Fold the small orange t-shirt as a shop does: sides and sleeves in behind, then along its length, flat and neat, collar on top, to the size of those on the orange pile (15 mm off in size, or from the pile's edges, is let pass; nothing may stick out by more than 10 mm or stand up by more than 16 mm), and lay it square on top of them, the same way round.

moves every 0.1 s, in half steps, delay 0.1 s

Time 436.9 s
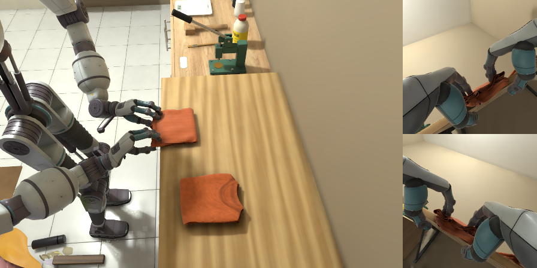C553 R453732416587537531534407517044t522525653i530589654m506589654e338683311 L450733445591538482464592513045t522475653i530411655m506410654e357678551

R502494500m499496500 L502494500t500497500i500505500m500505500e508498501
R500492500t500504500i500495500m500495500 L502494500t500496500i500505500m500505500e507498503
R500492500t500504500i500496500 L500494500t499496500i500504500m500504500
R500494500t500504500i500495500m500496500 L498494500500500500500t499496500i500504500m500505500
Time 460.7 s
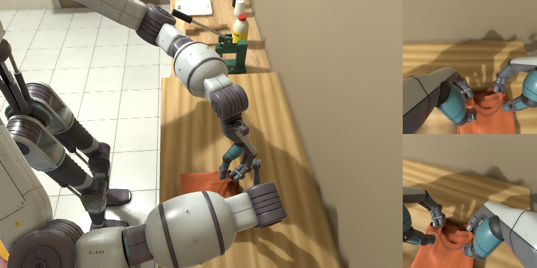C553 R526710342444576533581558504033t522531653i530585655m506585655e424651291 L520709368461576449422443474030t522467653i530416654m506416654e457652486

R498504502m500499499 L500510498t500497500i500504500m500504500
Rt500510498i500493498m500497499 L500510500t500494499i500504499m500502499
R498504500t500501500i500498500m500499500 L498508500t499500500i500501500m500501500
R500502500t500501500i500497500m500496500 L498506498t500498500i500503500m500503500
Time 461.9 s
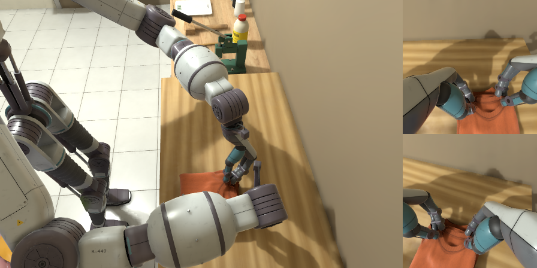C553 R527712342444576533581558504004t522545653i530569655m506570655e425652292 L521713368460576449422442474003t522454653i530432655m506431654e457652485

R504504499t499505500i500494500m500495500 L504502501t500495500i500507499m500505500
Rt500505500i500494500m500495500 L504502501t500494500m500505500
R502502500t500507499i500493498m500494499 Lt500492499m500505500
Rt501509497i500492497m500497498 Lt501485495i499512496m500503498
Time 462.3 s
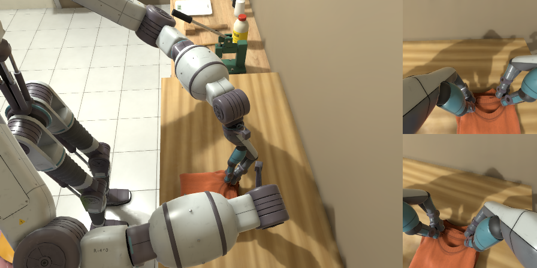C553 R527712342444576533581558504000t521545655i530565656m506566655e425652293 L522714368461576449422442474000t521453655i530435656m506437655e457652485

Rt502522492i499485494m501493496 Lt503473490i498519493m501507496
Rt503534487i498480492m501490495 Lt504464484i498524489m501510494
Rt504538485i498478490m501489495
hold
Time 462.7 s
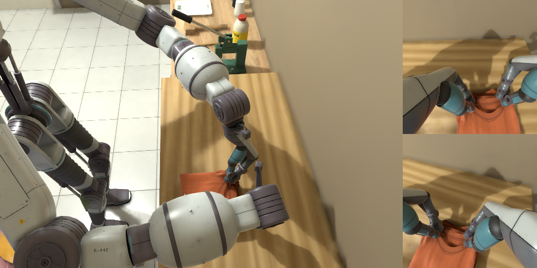C553 R528712342444576533581558504000t521545655i533560654m506563654e425652293 L522713368461576449422443474000t520451654i529437655m506437655e457652485

Ri496483492
hold
Lt507467486
hold
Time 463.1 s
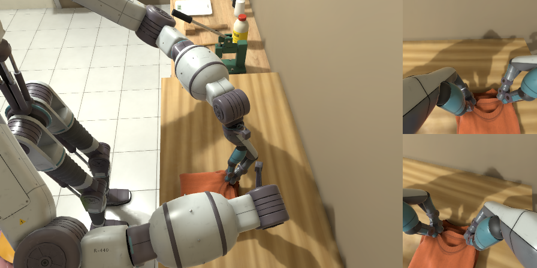C553 R527712342444576533581558504000t518551653i530558653m506564655e425652293 L522714368461576449422442474000t518449653i530440654m506436655e457652485

Ri499482491
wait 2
R500498500 L500498500
R500496500 L500496500
R502496500 L502496500
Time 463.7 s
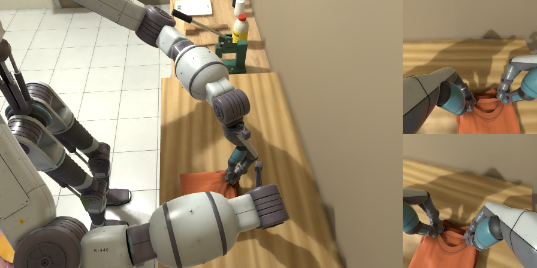C553 R527712342444576533581558504000t518551653i529558653m506564655e425652293 L522713368461576449422442474000t518449653i530440654m506435655e457652485

R502496500 L502496502
L504496503
R502496500 L504496503
R504496501 L504498503
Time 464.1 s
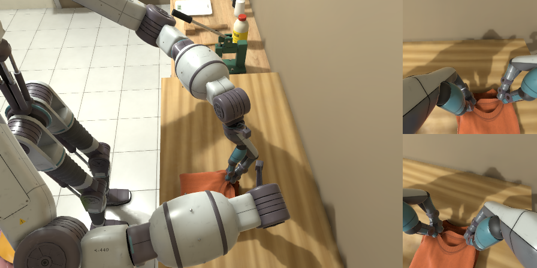C553 R528711342444576533581558504000t518551653i529558653m506564655e426652293 L522713368461576449422442474000t518449653i530440654m506435655e457652485

R506498503 L506498503
R506500503 L506498503
R506500503 L505498505
L505500505
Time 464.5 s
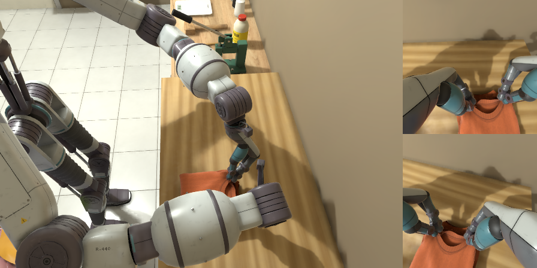C553 R529711343444576533581558504000t518551653i529558653m506564655e427652294 L523712369461576449422442474000t518449653i530440654m506435655e457651485

R504500503 L505500505
R504500501 L504500503
R504500501 L504500503
hold
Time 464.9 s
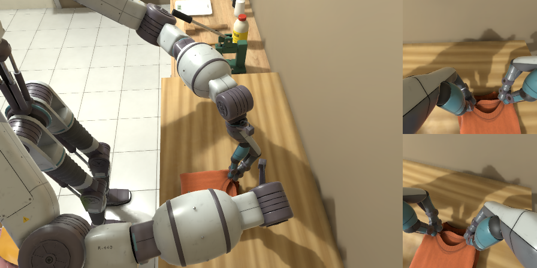C553 R529711343444576533581558504000t518551653i529558653m506564655e427652294 L524712370461576449422442474000t518449653i530440654m506435655e457651486

hold
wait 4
L502500500
R502500500 L504500501
L504502501
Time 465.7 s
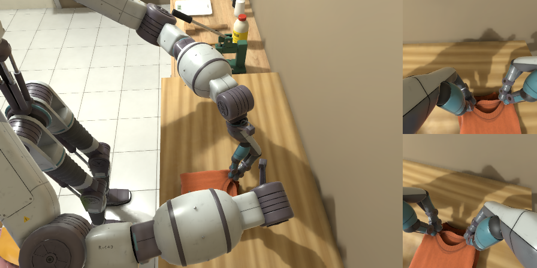C553 R530711343444576533581558504000t518551653i529558653m506564655e428652295 L525712370461576449422442474000t518449653i530440654m506435655e458651486

R502502500t507530487i499482492 Lt507468486i498519491
Rt506521491i499490495m500495496 L502502500t506478491i499511495m501506496
R500502500t504502498i500506501m500505499 L502502500t504497497i500496499m500496498
R500502500t504490500i501515501m500511499 Lt503510500i499486500m500490499
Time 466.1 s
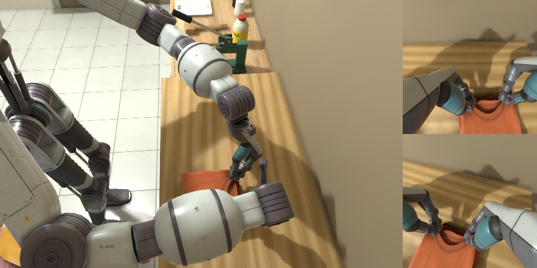C553 R530711343444576533581558504000t518552653i529560654m505565654e428652295 L526712370461576449422442474000t518449653i531439654m506434655e458651485

Rt504487501i501514501m500511500 Lt504512501i499485501m500489500
R502500500t503488501i500513501 Lt504513501i499486501
Rt501495501i500505500m500503501 L502500500t501505500i500495500m500497500
R504500501t500499500 L506500503t500501500
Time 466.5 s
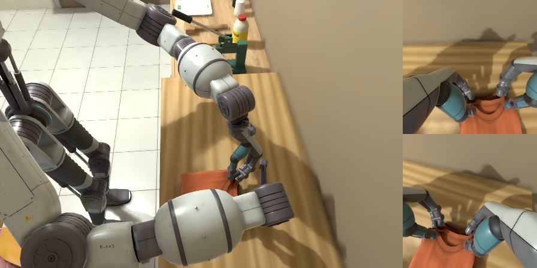C553 R530711343444576533581558504016t521539653i530576655m505577654e428652295 L526712370461576449422442474018t522461653i530422655m506423654e458651485

R506502501m500499500 L507500503t499498500i500502500m500501500
R510500500t500501500 L509500504
R514500501 L511500504t500499500
R516500501 L513500505
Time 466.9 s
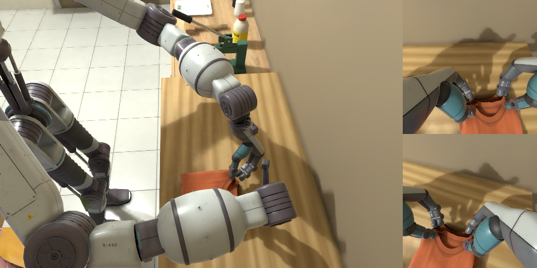C553 R532711343444576533581558504016t522539653i530576654m506576655e429652296 L527712371460576449422442474016t521460653i530424655m506424654e458651485

R516500501 L515502505
R516498501 L515500505
R516500501t500498500i500502500m500502500 L515500505t500502500i500498500m500498500
R516500501t500495500i500506500m500505500 L515498505t500505500i500495500m500495500
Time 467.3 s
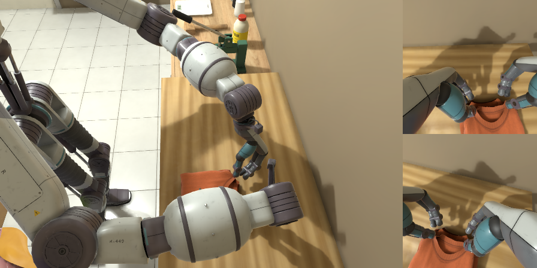C553 R535711344444576533581558504016t522540653i530576654m506576655e432651298 L531712372460576449422442474016t521460653i530424655m506424654e459650484

R516498501t500498500i500502500m500501500 L513498505t500502500i500499500m500498500
R514492501t500497500i500503500m500503500 L513492505t500503500i500497500m500497500
R512490502t500494500i500505500m500506500 L514490503t500506500i500494500m500495500
R512484502t500491500i500509500m500509500 L514482503t500509500i500491500m500491500
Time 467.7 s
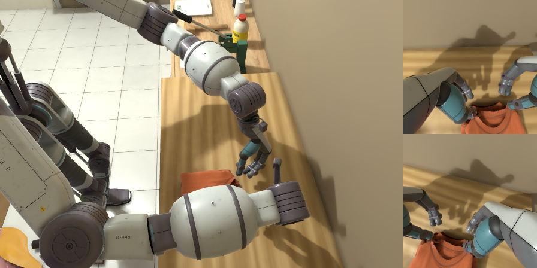C553 R539710344444576533581558504024t521536653i530580654m505580654e435651301 L534712373460576449422442474024t521464653i530420655m506420654e459649483

R512478500t500489500i500510500m500510500 L509478504t500511500i500489500m500489500e512484502
R510472500t500491500i500508500m500508500e511484496 L509474504t500509500i500492500m500491500
R508470501t500495500i500505500 L507472503i500495500m500495500
R506468501 L504468501
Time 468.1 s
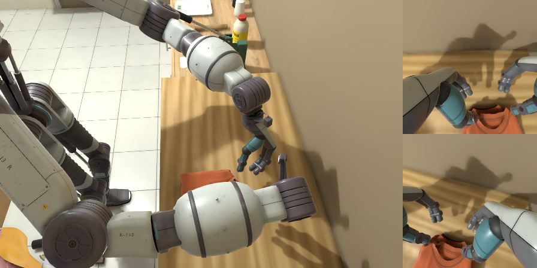C553 R541705344444576533581558504047t521524653i530592655m505592655e438649301 L536707374461576449422442474048t521476653i530408655m506407654e461646484

R502470500 L502468500
R500474500 L502474500
R500482500 L500482500
R500490498 L500490500
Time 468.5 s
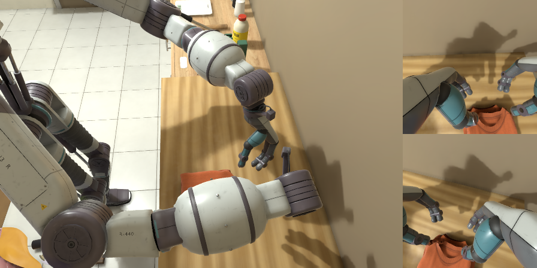C553 R542699344444576533581558504049t521523653i530593655m505593655e438646300 L537700374461576449422443474050t521477653i530407655m506407654e462643484

R500496498
hold
hold
R497498495500506502500t500504500i500499500m500498500 L495498503500496502500t500496500i500502500m500502500
R494498491500510502500t500505500i500495500m500495500 L490496508499492504500t500495500i500505500m500505500
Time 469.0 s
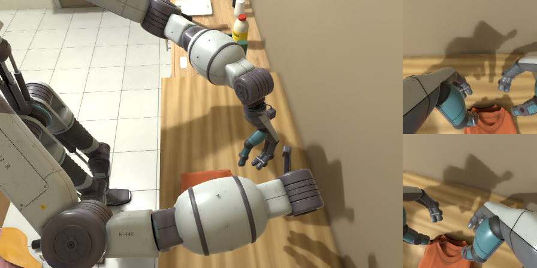C553 R542698344444576533581558504049t521523653i530593655m505593655e439646300 L537700374461576449422442474050t521477653i530407655m506407654e463643485

R488498486499512504500t501508499i500496500m500498500 L488496512499490504500t501495500i500502500m500501500
R486498485499514504500t500501500i500499500m500499500 L488496512499490504500t501488498i500507499m500503499
R487498483499516504500i500499500m500499500 L486496512499488506500t500500499i500501500m500501500
R487498481499518506500t500507499i500494499m500496499 L486496512501486506500t500494499i500505499m500503500
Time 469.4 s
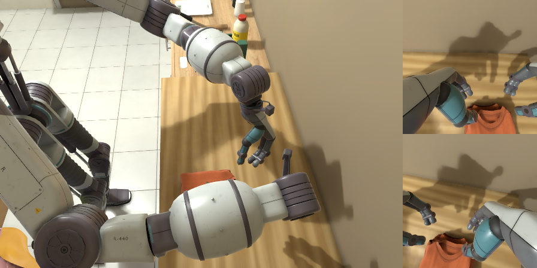C553 R540698342445575537580560497040t522529653i530589655m505590655e436646297 L535699376462575446425441470042t521472653i530410655m506409654e462645488

R483498481499520506500t500499500i500499500m500499500 L484496511501484506500t500505501i500498500m500501500
R481500480499520506500t500498500 L483498513499482506500e494506519
R481500480499522506500 L481500513499482506500
R481500480499524506500 L479498512500482508500
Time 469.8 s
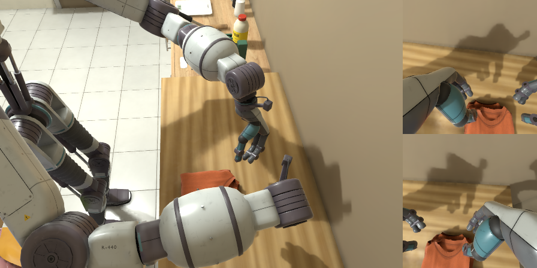C553 R536698338448573545576563484038t522529653i530588654m505588654e431646293 L531698378466573441433437460038t522471653i530412654m506412654e460646492

R481502482499524508500 L480500510500480508500
R481504482499524508500 L482502509499480508500
R481506482499526508500 L482504509499480508500
R481506484499526508500 L482504509500480508500
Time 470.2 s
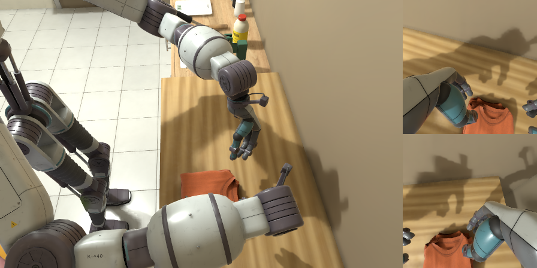C553 R532698334454571553568567470040t521528653i530588654m505588654e426647289 L527698381472571436443434451040t522472653i530412654m506412654e458649495

R480508486499526508500 L480506507500478510500
R480508486499528508500 L483506505499478508500
R480512488499528508500 L483510503500478508500
R481514490499526508500 L485510503500478508500
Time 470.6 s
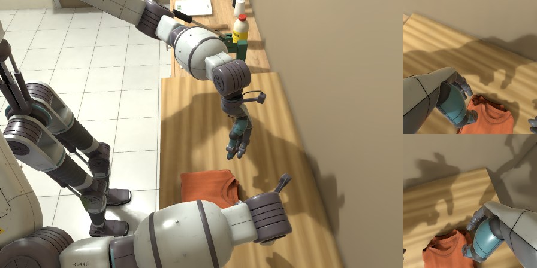C553 R528699331462569561557570456040t521528653i530588654m505588654e420647286 L523699382479569431456430443040t522472653i530412654m506412654e455653496

R483514491499526508500e480498486 L486512501499478508500e492512500
R485514493499526508500 L486514501499480508500
R487514495499526508500 L488516500500480508500
R486516497499526508500 L490516498500480508500
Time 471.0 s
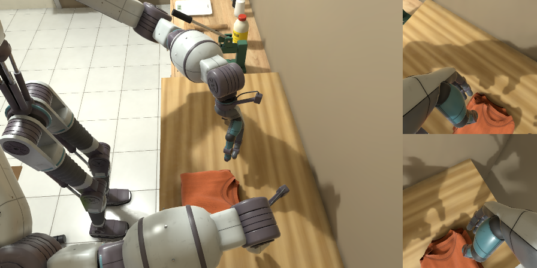C553 R525702329471568568542572446040t521528653i530588654m505588654e415647283 L520701382486568428470428438040t522472653i530412654m506412654e452656497

R486518497499524508500 L490516498499480508500
R488518498499524506500 L490516498499480508500
R490518500499522506500 L493516497500482508500
R492518500499522506500 L495516495501482506500
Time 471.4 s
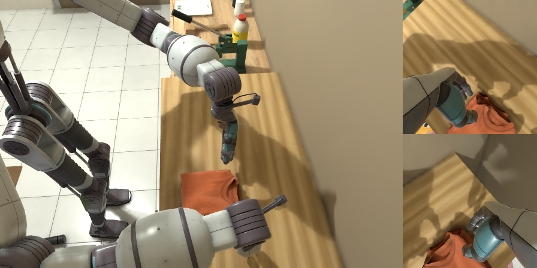C553 R523706329481567572527574438040t521528653i530588654m505588654e411649282 L518705382494567426485426434040t522472653i530412654m506412654e449660495

R494518501499520506500 L497518495499484506500
R495518503499518506500 L496518497499484506500
R497514504499516506500 L496514497499486504500
R497514504499514504500 L497514495501488504500
